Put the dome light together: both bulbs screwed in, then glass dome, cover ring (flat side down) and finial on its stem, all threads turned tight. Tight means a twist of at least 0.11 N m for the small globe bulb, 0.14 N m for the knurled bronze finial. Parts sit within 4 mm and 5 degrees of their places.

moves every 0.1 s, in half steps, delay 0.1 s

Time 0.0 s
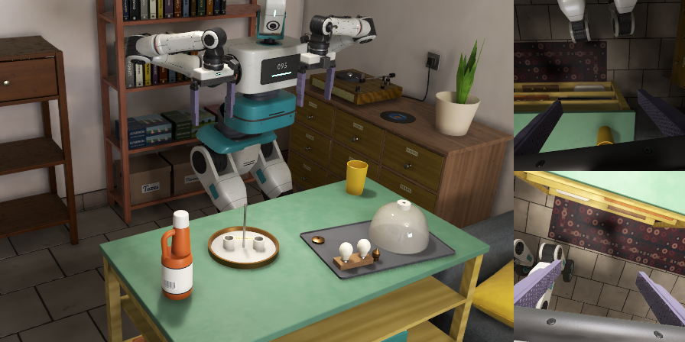C525 R474669721500600500424500435128e411621755 L561663765500600500576500565128e607609823

hold
R500496500 L500496500
R500486500e500486500 L500486500e500486500
R500472500e500470500 L500472500e500470500
R500460500e500460500 L500460500e500460500
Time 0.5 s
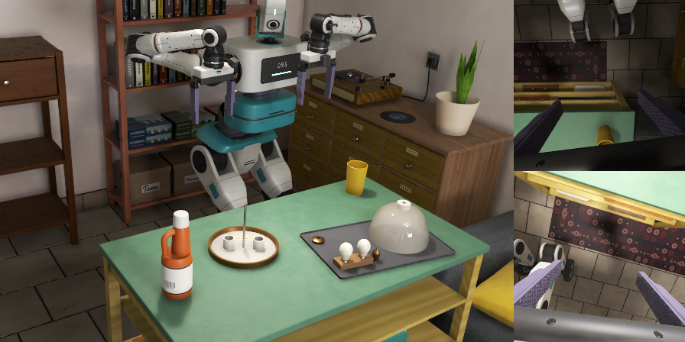C525 R474666721500600500424500435128e411620755 L561661765500600500576500565128e607608823

R500452500e502456500 L500452500e498456500
R500452500e502456500 L500452500e498456500
R500454500e500458500 L500454500e498458500
R500458500e500460500 L500458500e500460500
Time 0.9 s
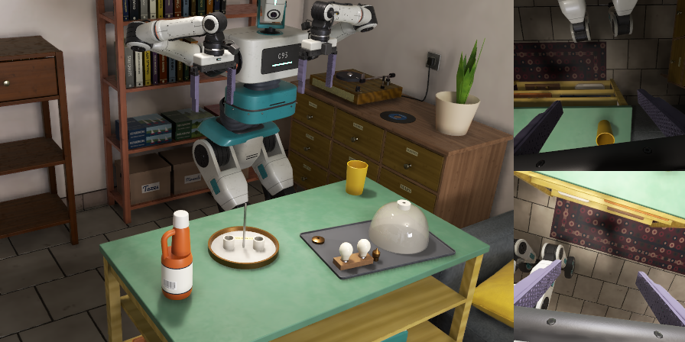C525 R474656721500600500424500435128e411611755 L561651765500600500576500565128e607599823

R500462500e500460500 L500462500e500460500
R500462500e500460500 L500462500e500462500
R500462500e500462500 L500462500e500462500
R500464500e500464500 L500464500e500464500
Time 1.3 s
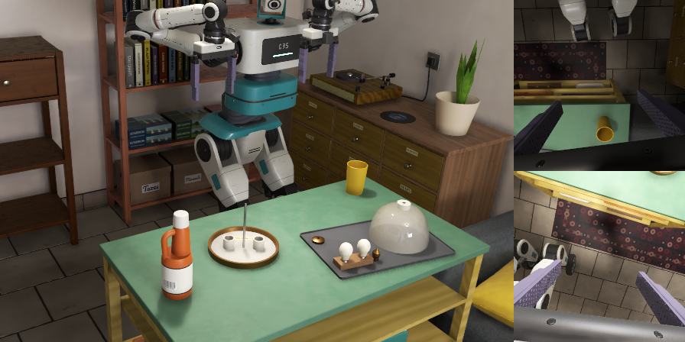C525 R474647721500600500424500435128e411601755 L561641765500600500576500565128e607590823

R500466500e500464500 L500466500e500464500
R500464500e500464500 L500464500e500464500
R500464500e500464500 L500464500e500464500
R500470500e498468500 L500470500e502466498
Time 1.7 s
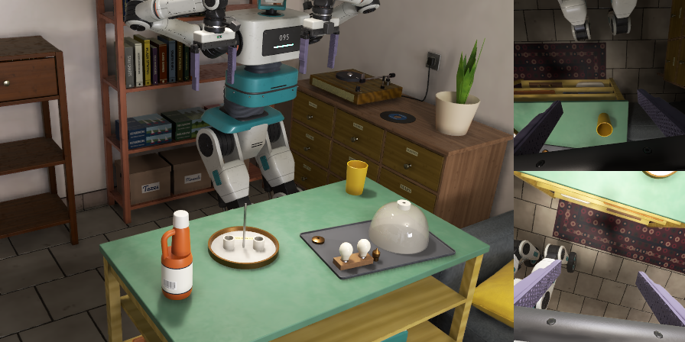C525 R474638721500600500424500435128e411593755 L561633765500600500576500565128e607581823

R500482500e496476498 L500482500e504472498
Re498488500
hold
hold
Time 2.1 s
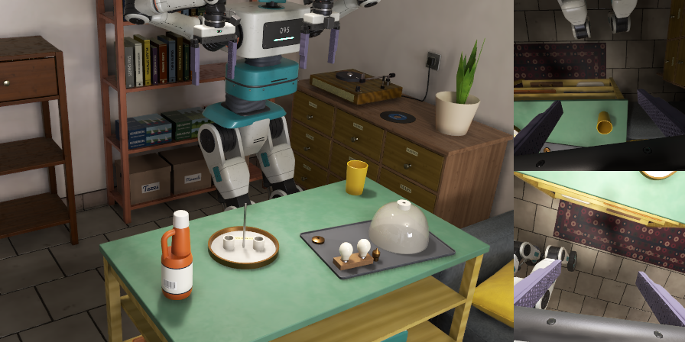C525 R474636721500600500424500435128e411588755 L561630765500600500576500565128e607576823

hold
hold
B500500499
B500500493
B500500485
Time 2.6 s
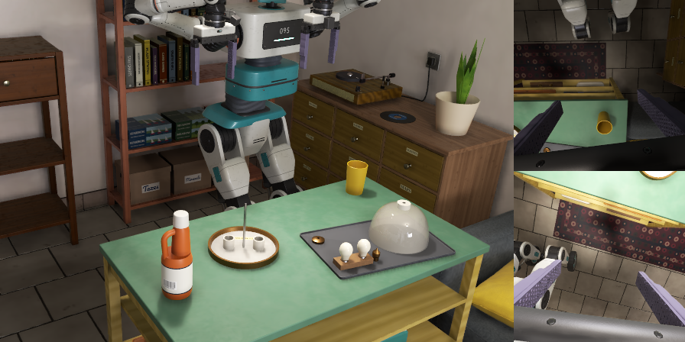C525 R474635721500600500424500435128e411588755 L561630765500600500576500565128e607576823

B500500476
R498500500 L498500500 B500500467
B500500459
L498500500 B500500451
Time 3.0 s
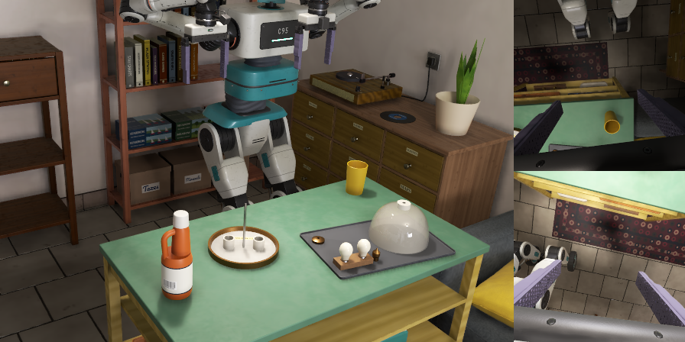C525 R466635724500600500420500441128e405588762 L555630762500600500580500560128e605576816

B500500445
R498500502 B500500439
B500500433
L498500500 B500500428
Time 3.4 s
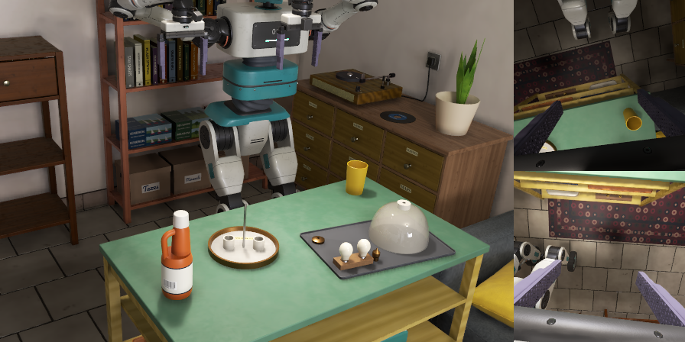C525 R446635733500600500411500455128e392588781 L541630755500600500589500545128e599576800

B500500425
B500500423
B500500421
B500500420
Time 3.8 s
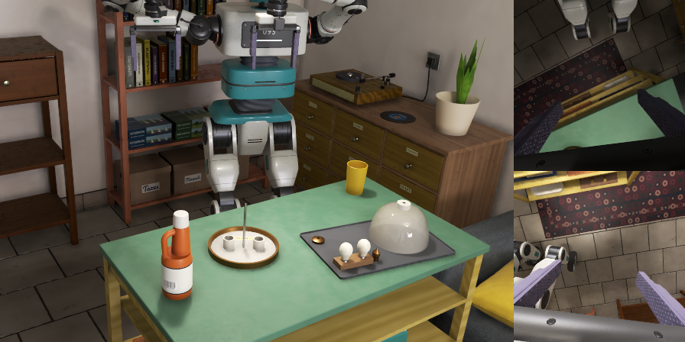C525 R422635750500600500403500477128e381588810 L519630750500600500597500524128e587576780

B500500421
B500500423
B500500425
B500500428
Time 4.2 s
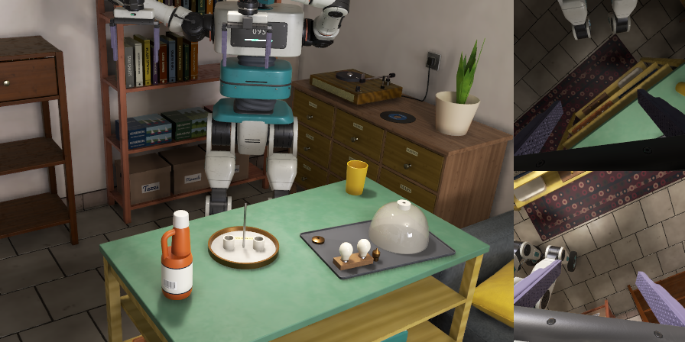C525 R402635774500600500400500501128e377588842 L496630750500600500600500499128e569576763

B500500432
B500500438
B500500444
B500500451
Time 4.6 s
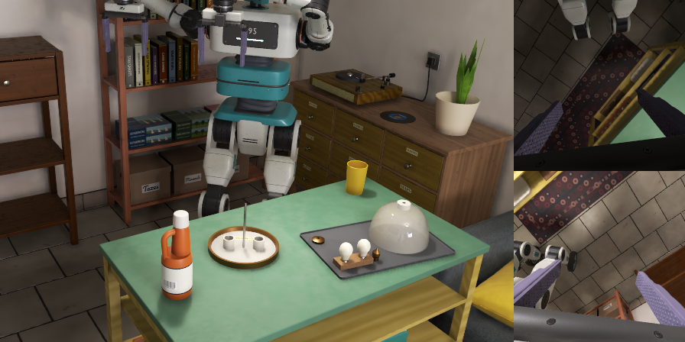C525 R390635798500600500402500522128e380588870 L477630755500600500598500478128e551576752

B500500458
B500500466
R500500498 L502500498 B500500474
B500500483
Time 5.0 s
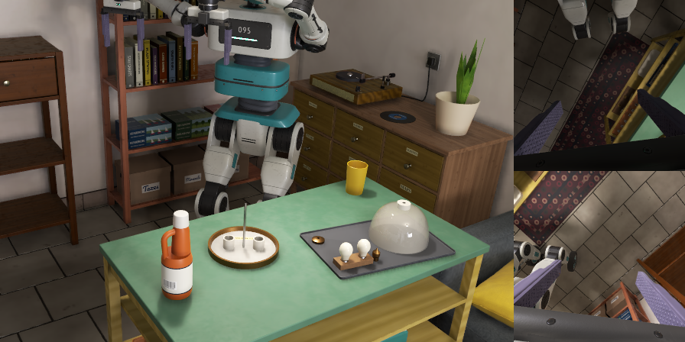C525 R385635815500600500406500535128e385588887 L466630760500600500594500465128e539576748

R500500498 B500500492
B504500500
B512500504
B522500506
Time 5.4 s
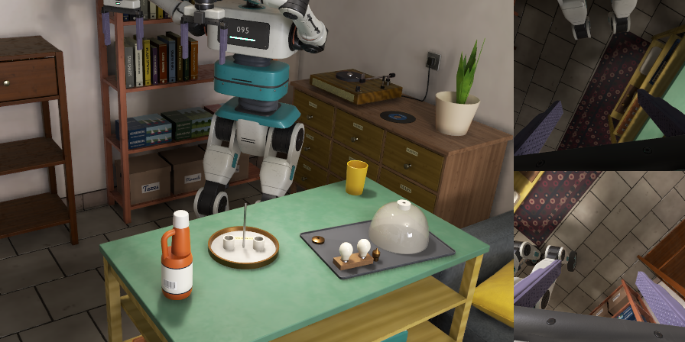C525 R384635818500600500407500538128e386588890 L463630761500600500593500462128e536576746

B533500508
B542500510
B550501512
L500500498 B556501514
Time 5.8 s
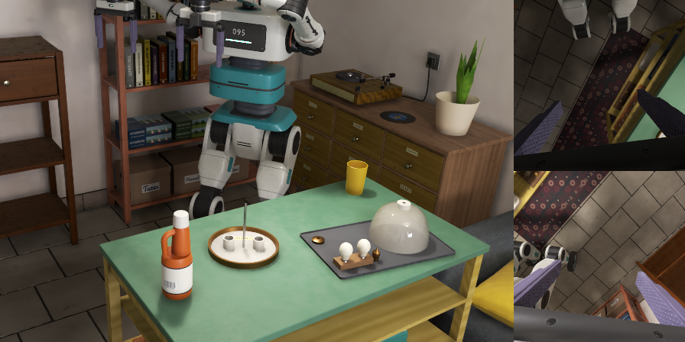C525 R380635802500600500407500536128e380588874 L460630748500600499594500465128e533576734

B561501515
R500500498 B564501516
B565501516
B564501516
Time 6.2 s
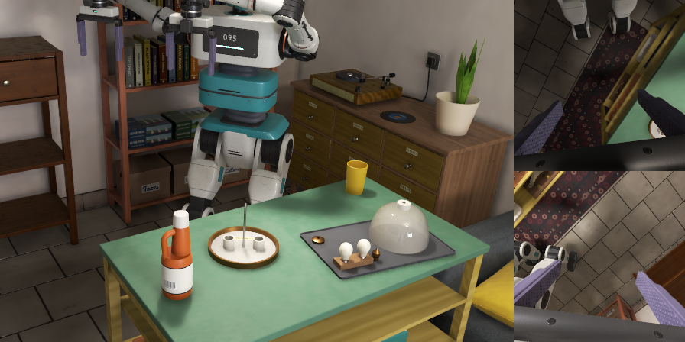C525 R373635771500600500405500531128e369588843 L455630720500600500595500469128e529576710

B562501516
B558501515
B553501513
B546500511
